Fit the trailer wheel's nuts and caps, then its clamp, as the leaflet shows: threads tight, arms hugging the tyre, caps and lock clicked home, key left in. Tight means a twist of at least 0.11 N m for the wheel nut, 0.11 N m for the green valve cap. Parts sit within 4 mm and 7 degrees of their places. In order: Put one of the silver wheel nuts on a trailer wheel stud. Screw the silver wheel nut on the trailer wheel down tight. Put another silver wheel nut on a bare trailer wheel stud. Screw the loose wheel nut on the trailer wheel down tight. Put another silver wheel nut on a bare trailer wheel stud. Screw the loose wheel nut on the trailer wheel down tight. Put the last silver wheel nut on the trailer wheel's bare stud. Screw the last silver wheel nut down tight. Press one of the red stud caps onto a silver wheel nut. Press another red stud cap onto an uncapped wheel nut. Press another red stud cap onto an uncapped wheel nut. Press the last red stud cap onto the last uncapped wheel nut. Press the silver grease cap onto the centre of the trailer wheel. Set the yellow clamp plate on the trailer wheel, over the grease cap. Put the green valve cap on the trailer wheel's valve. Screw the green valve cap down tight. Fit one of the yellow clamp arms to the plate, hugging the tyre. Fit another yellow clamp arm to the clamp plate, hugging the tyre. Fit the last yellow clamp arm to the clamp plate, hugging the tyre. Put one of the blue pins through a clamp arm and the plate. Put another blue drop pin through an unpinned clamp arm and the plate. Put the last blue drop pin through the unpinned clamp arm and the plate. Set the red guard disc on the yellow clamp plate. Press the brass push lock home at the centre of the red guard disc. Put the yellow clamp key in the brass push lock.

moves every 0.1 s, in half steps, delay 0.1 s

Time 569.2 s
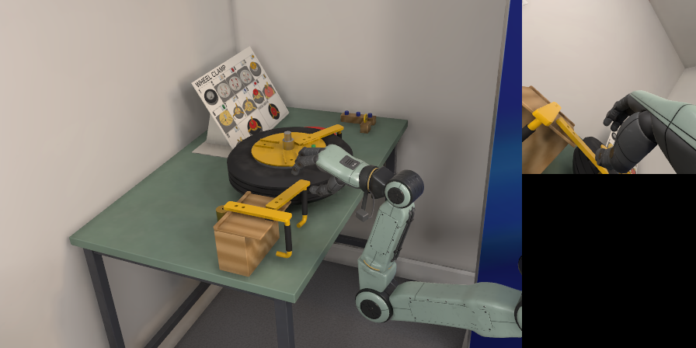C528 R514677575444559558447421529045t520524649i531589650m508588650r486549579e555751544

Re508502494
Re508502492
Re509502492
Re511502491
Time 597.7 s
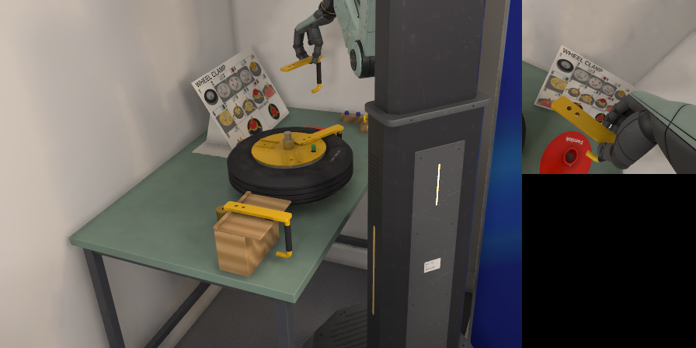C528 R528648728500600500430500571025t521534648i531578650m508578650r486552568e563620631

R448520466500464500500
R446520464500464500500
R448520464500464500500
R448518464501464502500
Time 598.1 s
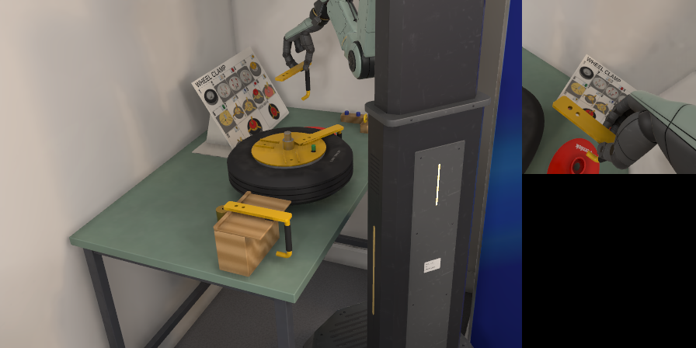C528 R517652722501600500415501552025t521534648i529578650m508578649r486552568e561620630

R448518464499462503500
R448518464498462501500
R448520464500464500500
R448520464498464501500t503538484
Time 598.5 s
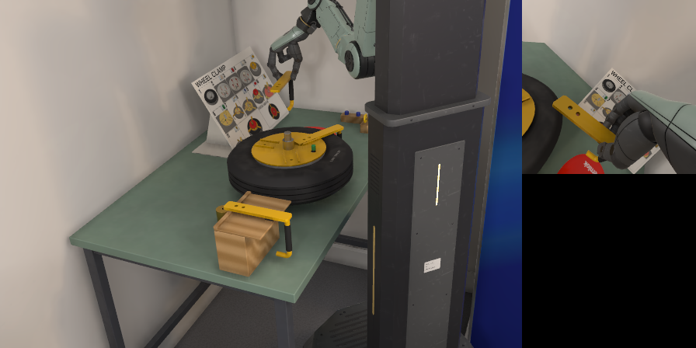C528 R504658713501600500402501522025t521534648i529578650m508578649r486552568e558620631

R448518464498464501500
R446518464501464502500
R448518466501464502500
R448518464498464501500
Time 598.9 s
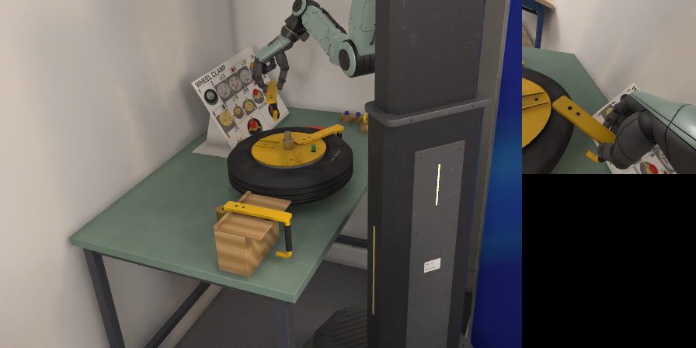C528 R492663705501600501400501494025t520534648i529578650m508578650r486552568e554619634

R448518464498462501500
R448518466501464502500
R448520464501464502500
R448518464498464501500
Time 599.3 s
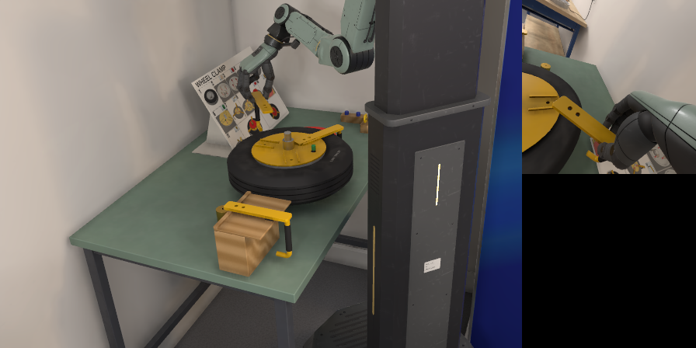C528 R482667698500600500405501470025t520534648i529578650m508578650r486552568e550617637

R448518464498464501500
R446518466500464500500
R446518466500464500500
R448518464499464503500t502538485i499478492
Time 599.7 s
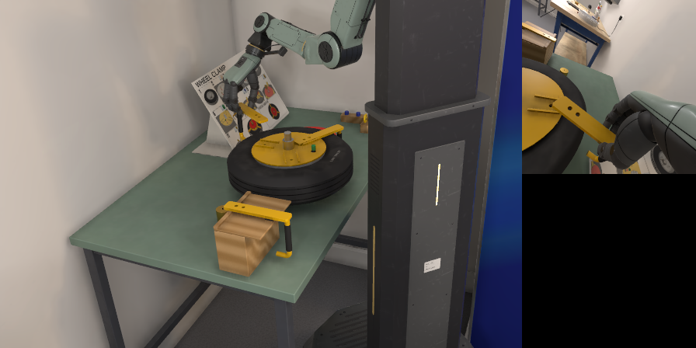C528 R470673690501600500417501444025t520534648i529578650m508578650r486552568e542614641

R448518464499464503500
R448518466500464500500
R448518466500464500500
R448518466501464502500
